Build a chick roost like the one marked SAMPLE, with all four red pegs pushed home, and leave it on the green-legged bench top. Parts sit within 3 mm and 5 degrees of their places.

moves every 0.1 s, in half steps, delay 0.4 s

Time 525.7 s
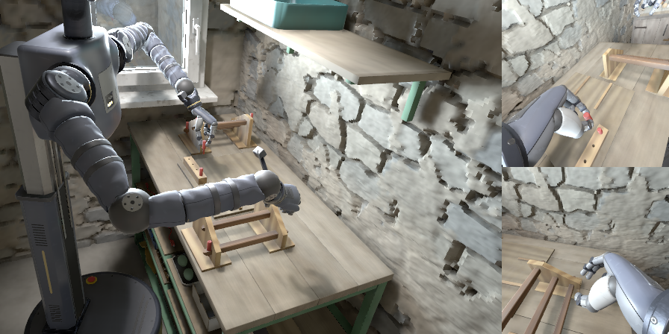C531 R535668482483584552595500531036t515521624i524573625m507572625r490540566l479539560e450633418 L477680589495594467401500516002t515465625i516441626m507456567r490459559l479459554e402602664

B500500466
R500500504 B500500484
R502500506 L498500504
hold
R500498502
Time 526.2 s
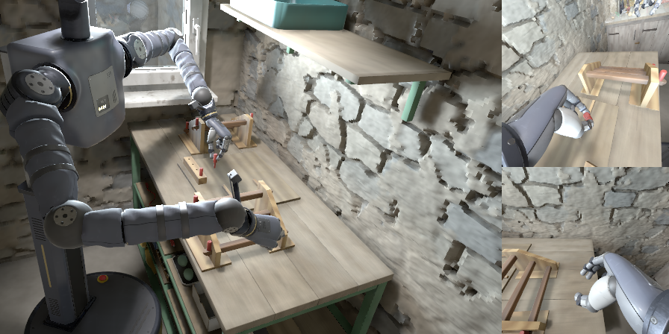C531 R522668448495584555600500510036t515521624i524573625m507572625r490540566l479539560e423633404 L488679565488594469407500537002t515465625i516441626m507456567r490459559l479459554e433603655

hold
hold
hold
hold
hold
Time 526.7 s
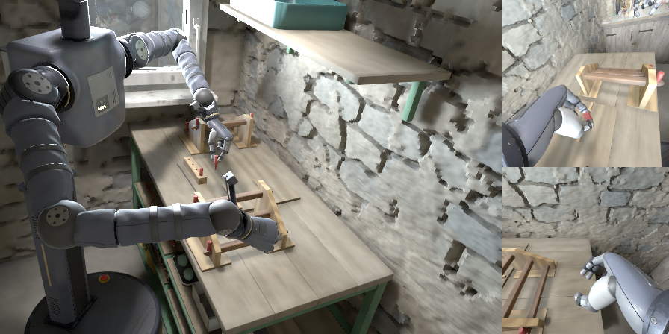C531 R521668447496584555600500508036t515521624i524573625m507572625r490540566l479539560e420633404 L488680565488594469408500538002t515465625i516441626m507456567r490459559l479459554e436602653

L516498495500506500500
L533494485498514500500
L552490476498520502500
L566486471498524502500
L573484466498528500500
